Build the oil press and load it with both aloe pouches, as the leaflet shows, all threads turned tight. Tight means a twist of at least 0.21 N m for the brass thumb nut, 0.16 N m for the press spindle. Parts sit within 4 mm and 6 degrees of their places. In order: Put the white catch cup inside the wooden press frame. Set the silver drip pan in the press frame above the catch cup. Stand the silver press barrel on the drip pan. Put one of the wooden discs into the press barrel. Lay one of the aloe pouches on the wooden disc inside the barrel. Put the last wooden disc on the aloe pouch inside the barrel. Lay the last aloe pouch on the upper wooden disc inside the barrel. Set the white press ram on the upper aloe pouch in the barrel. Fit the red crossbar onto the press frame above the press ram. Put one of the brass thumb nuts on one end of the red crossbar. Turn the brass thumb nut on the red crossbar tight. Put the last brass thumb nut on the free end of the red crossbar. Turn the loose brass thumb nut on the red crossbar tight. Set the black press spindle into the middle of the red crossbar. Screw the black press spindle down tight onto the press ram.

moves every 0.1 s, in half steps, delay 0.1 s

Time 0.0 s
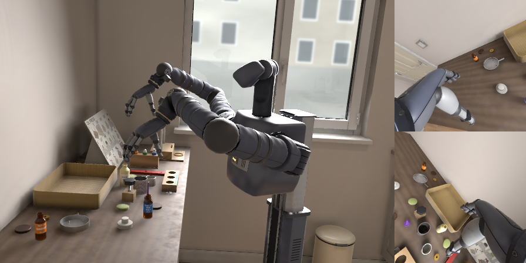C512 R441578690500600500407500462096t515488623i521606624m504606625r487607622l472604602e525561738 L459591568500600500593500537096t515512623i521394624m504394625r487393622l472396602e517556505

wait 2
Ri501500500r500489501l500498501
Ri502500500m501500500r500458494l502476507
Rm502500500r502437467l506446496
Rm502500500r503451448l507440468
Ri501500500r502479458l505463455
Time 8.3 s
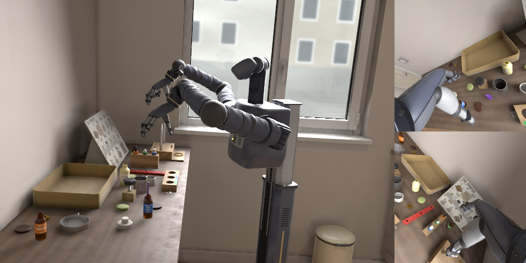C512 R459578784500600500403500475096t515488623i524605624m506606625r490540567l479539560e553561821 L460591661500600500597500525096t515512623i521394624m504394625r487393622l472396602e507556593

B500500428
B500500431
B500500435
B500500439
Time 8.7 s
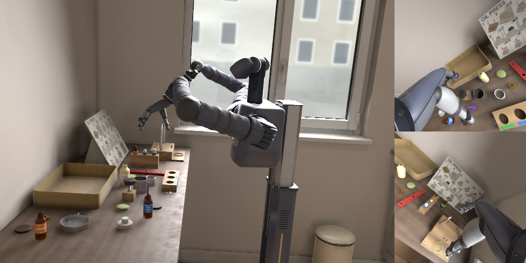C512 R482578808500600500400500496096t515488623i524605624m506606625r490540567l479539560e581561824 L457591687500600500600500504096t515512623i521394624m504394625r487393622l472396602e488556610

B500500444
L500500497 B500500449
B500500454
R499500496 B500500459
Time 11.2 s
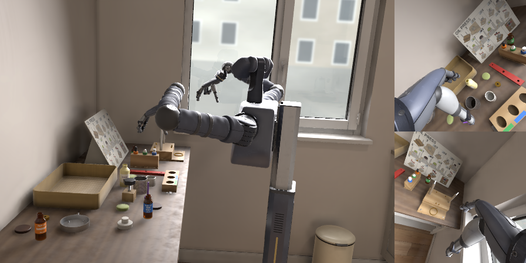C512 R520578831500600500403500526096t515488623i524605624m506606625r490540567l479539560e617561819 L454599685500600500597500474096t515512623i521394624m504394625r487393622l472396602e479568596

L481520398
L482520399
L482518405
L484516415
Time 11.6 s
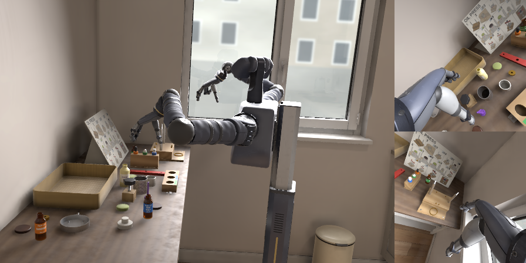C512 R520578831500600500403500526096t515488623i524605624m506606625r490540567l479539560e617561819 L450604663500600500597500474096t515512623i521394624m504394625r487393622l472396602e494575578

L488512436
L490508459
L494504480
L499502496
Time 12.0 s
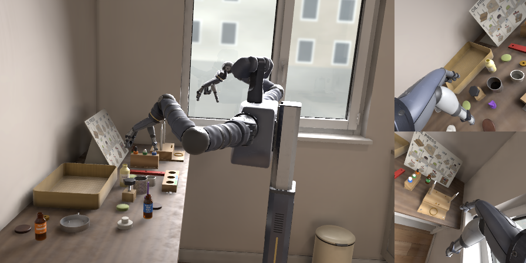C512 R520578831500600500403500526096t515488623i524605624m506606625r490540567l479539560e617561819 L447606651500600500597500474096t515512623i521394624m504394625r487393622l472396602e502577572

hold
hold
hold
R496504496500498500500
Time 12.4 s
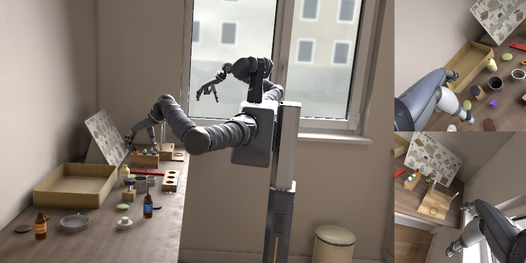C512 R520578831500600500403500526096t515488623i524605624m506606625r490540567l479539560e617561819 L447606651500600500597500474096t515512623i521394624m504394625r487393622l472396602e502577572

R486516489497494500500
R470534479497486500500e477528520
R456548464496478499500e462544529 Le500494497
R444560449496472499500e447552535
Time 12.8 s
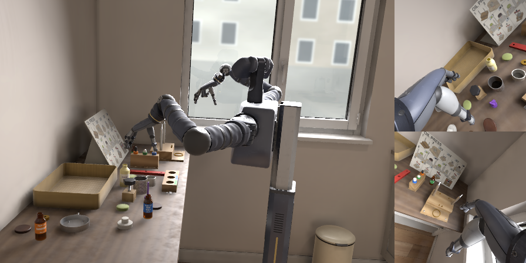C512 R514585826501600498401501516096t515488623i524605624m506606625r490540567l479539560e612567823 L447606651500600500597500474096t515512623i521394624m504394625r487393622l472396602e502577572

R434566430496464501500e438552533
R429566408496458501500e426556533
R429562391499456501500
R432554379501452504500e404554525
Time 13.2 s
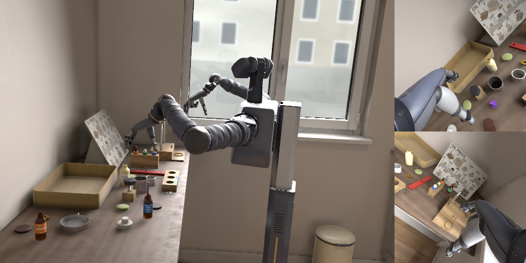C512 R499599807501600496401501486096t515488623i524605624m506606625r490540567l479539560e595579830 L447606651500600500597500474096t515512623i521394624m504394625r487393622l472396602e502577572

R442546372501450507500e405546515
R454538374501452507500e408534506
R467530381503456506500e415528502
R477520394504462507500e419520495
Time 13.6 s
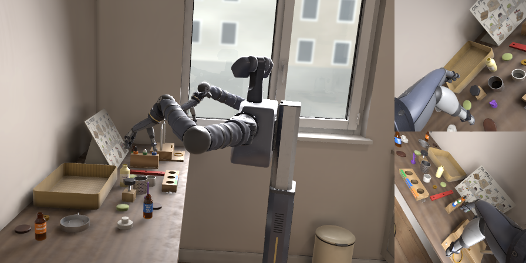C512 R489608780498600498413497451096t515488623i524605624m506606625r490540567l479539560e574588832 L447606651500600500597500474096t515512623i521394624m504394625r487393622l472396602e502576572

R485514414504470507500e438512494
R493510439503478506500e458506494
R500506466500488503500
R502502487
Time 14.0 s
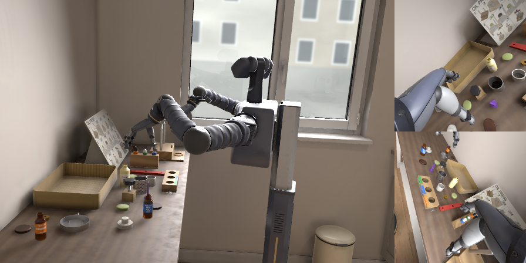C512 R486611766495600500423496437096t515488623i524605624m506606625r490540567l479539560e564590830 L447606651500600500597500474096t515512623i521394624m504394625r487393622l472396602e502577572

R500500497500498500500
hold
R499498501
R500500500t500504501i500493501m500496500
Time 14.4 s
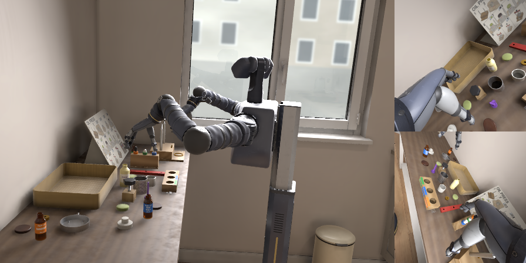C512 R486611765495600500423496436096t515488623i524605624m506606625r490540567l479539560e563590830 L447606651500600500597500474096t515512623i521394624m504394625r487393622l472396602e502577572

R494504489500496500500t500512501i500485501m500488500
R486510472500488500500i500486500m500488500
R475516452501480501500t500513500i500489500m500488500
R464524435501472501500t500507500i500495500m500489500
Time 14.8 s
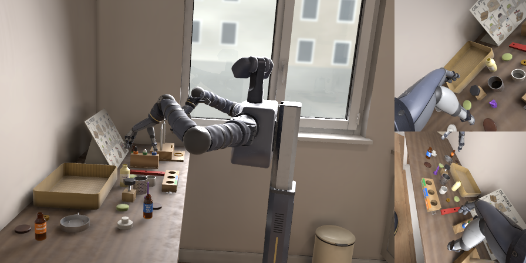C512 R483613759494600500429496430075t515501624i524589625m506593625r490540567l479539560e556592829 L447606651500600500597500474096t515512623i521394624m504394625r487393622l472396602e502577572

R458528421501466501500t500506500i500497500m500495500
R455530412503464503500t500502500m501500500
R454530411501464504500t500507500i500497500m500499500r500500499l500501499
R454530411501464504500t500502500i500499500m500498500e413518443
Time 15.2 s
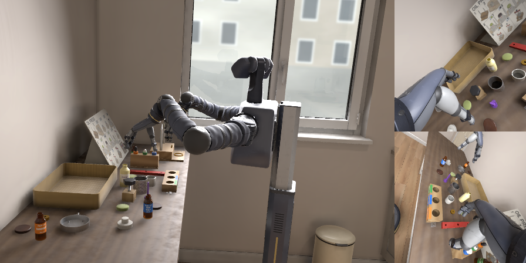C512 R474619741493600500450496413064t515507624i524585625m507588625r490540566l479539560e536598819 L447606651500600500597500474096t515512623i521394624m504394625r487393622l472396602e502577572

R454530411503464503500t500505500i500497500m500496500r500500499e416514437
R454528411503462503500t500499500i500501500m500499500l500500501e418516429
R454530411503462503500e424516423
R455530412503464503500e430510420
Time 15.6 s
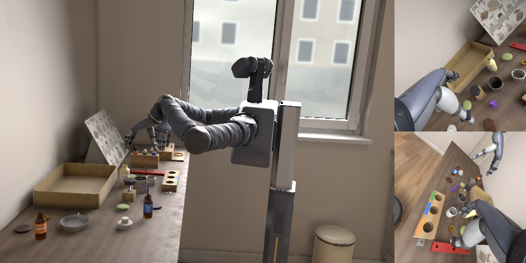C512 R463626721492600500477498403061t515509624i524585625m506585625r490540566l479539560e518602803 L447606651500600500597500474096t515512623i521394624m504394625r487393622l472396602e502576572

R455530412501464504500e436508415
R455532415501464504500e443508410
R467546432501472501500e461512426
R478558455501482501500
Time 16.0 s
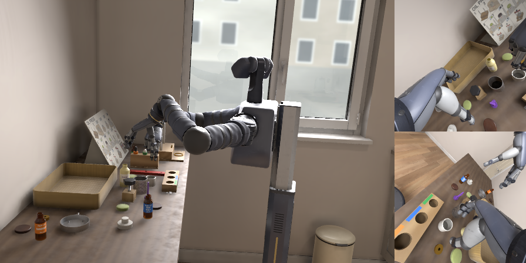C512 R454634703491600499502500400062t515509624i524585625m506585625r490540566l479539560e506603785 L447606650500600500597500474096t515512623i521394624m504394625r487393622l472396602e502577572

R489554480500490503500
R496538496
R501520501
hold
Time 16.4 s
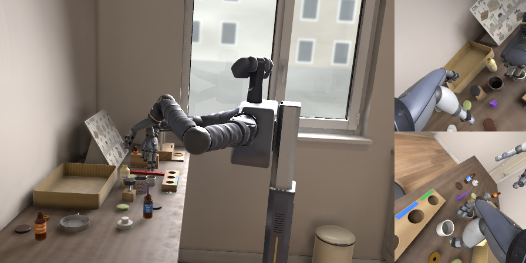C512 R453643700490599499507500400062t515509624i524585625m506585625r490540566l479539560e505608781 L447606651500600500597500474096t515512623i521394624m504394625r487393622l472396602e502576572

hold
hold
R500512500
R500526500
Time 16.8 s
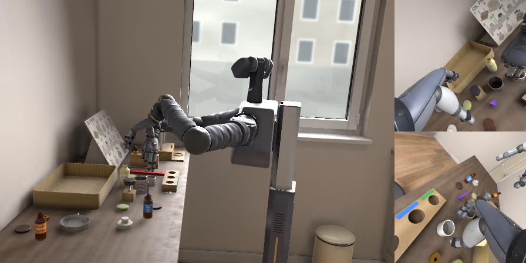C512 R453644700490599499507500400062t515509624i524585625m506585625r490540566l479539560e506608781 L447606651500600500597500474096t515512623i521394624m504394625r487393622l472396602e502577572

R500536500
R500540500
R501542499
R500538500t500504500i500496500m500496500
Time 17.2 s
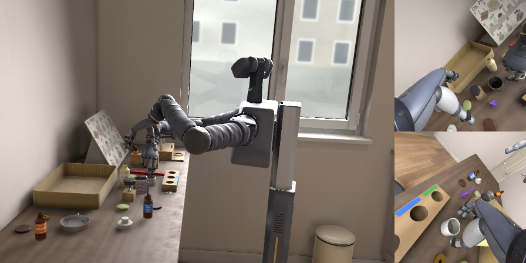C512 R453652700490599499507500400062t515509624i524585625m506585625r490540566l479539560e507613781 L447606651500600500597500474096t515512623i521394624m504394625r487393622l472396602e502577572

R500532500t500512500i500488500m500488500
R500524500t500512500i500488500m500488500
R501514501t500503500i500499500m500499500l500500499
Rt500505499i500499499m500500499r500500499l500500498
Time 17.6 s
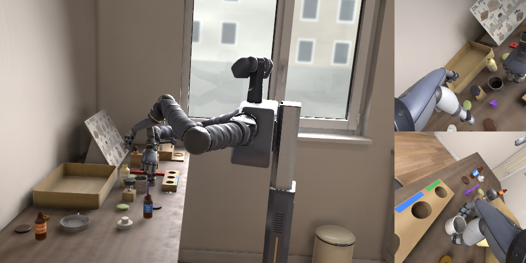C512 R453658700490599499507500400044t515517625i524576626m506576626r490540566l478539560e508615780 L447606651500600500597500474096t515512623i521394624m504394625r487393622l472396602e502576572

Rt501511498i499496499m500497498r500500497l501500497
Rt501512498m500495498
Rt501513498i499492499m500493499r500500497l501501497
Rr500500497
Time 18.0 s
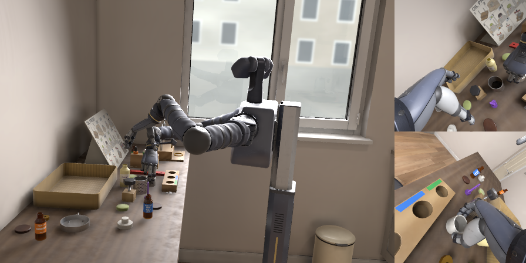C512 R453658700490599499507500400042t515520624i523576625m506576625r490540563l479540556e508615780 L447606651500600500597500474096t515512623i521394624m504394625r487393622l472396602e502577572

Rm500493499l500500498
Rr500500497l500500498
Rl500500498
hold
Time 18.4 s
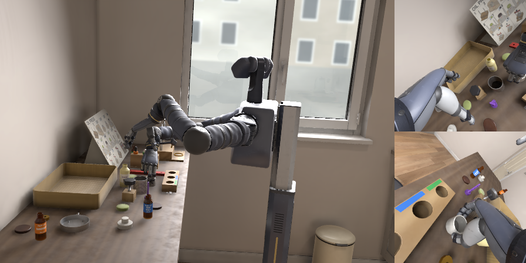C512 R453658700490599499507500400042t515519624i523576625m506576625r490540559l479540554e508615780 L447606651500600500597500474096t515512623i521394624m504394625r487393622l472396602e502577572

R500496500r500501498l500501498
R500480500
R501458501
R508432511t500513498r500501499l500501499
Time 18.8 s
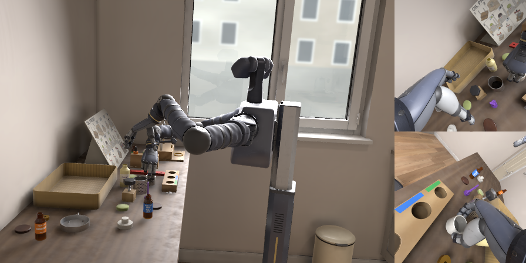C512 R453654700490599499507500400042t515519624i523576625m506576625r490541557l478541552e507613781 L447606651500600500597500474096t515512623i521394624m504394625r487393622l472396602e502576572

R517416526e498458533
R531424551
R545446574r499501499
R553474588
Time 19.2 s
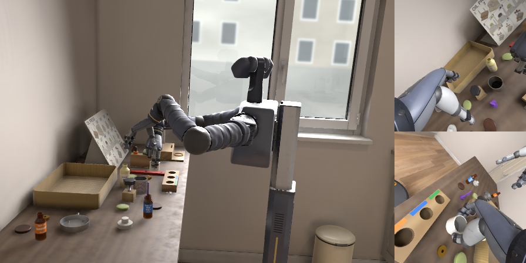C512 R459638710489599499507500400042t515519624i523576625m506576625r490542556l478542551e511607792 L447606650500600500597500474096t515512623i521394624m504394625r487393622l472396602e502576572

R556494594501500499500
R557502595
R554504595e576498574
R552504598e580492570
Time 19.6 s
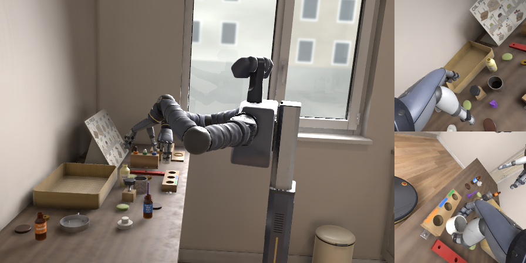C512 R471637731489599499506500400042t515519624i523576625m506576625r490542556l478542551e526607809 L447606651500600500597500474096t515512623i521394624m504394625r487393622l472396602e502576572

R549504601e582490563
R543504601e582488554
R536504602
R529502606
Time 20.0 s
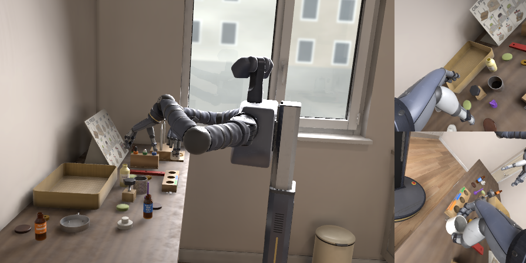C512 R480638754489599499506500400042t515519624i523576625m506576625r490542556l478542551e544605821 L447606651500600500597500474096t515512623i521394624m504394625r487393622l472396602e502576572

R525504608
R516504608
R512504609
R505504610
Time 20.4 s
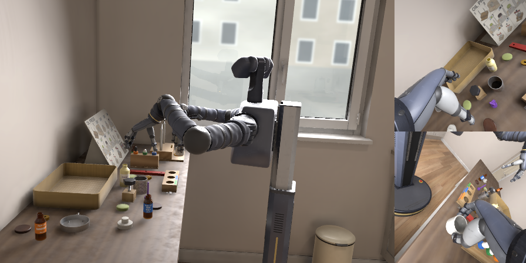C512 R485639777489599499507500400042t515519624i523576625m506576625r490542556l478542551e558601827 L447606651500600500597500474096t515512623i521394624m504394625r487393622l472396602e502576572

R499502610
R495502609e513482507
R492504609
R492502609
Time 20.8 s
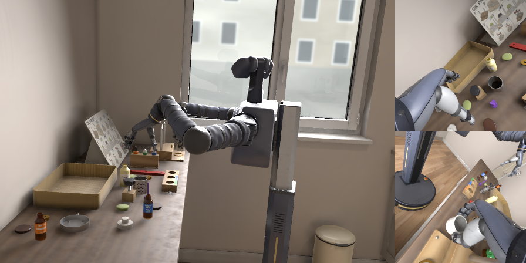C512 R484640802490599499506500400042t515519624i523576625m506576625r490542556l478542551e561598828 L447606651500600500597500474096t515512623i521394624m504394625r487393622l472396602e502577572

R492504606
R492520595
R494536576
R497542542
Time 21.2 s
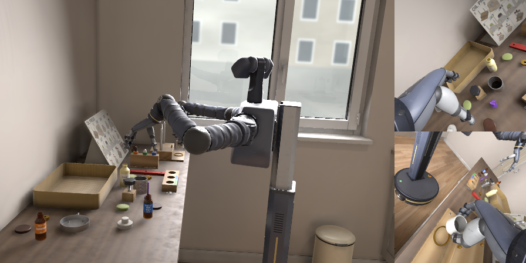C512 R482644823490599499506499400042t515519624i523576625m506576625r490542556l478542551e557599827 L447606651500600500597500474096t515512623i521394624m504394625r487393622l472396602e502577572

R498538513
R499522499
R500506497
hold
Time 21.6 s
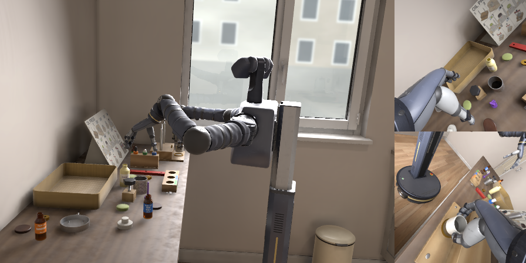C512 R482649824490599499507500400042t515519624i523576625m506576625r490542556l478542551e556601827 L447606651500600500597500474096t515512623i521394624m504394625r487393622l472396602e502577572

hold
R497508500
R496516501
R496520501
